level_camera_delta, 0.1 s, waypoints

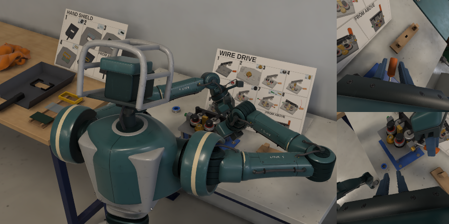R 122 1113 1480, -31 82 48, 83 -1 55, 20. L 205 1158 1622, 53 82 -22, -10 -20 -97, 32. Base. Camera 1268, -3 56 83, 100 6 0

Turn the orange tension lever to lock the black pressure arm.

R500500500 L500500500500501500482 B499500500
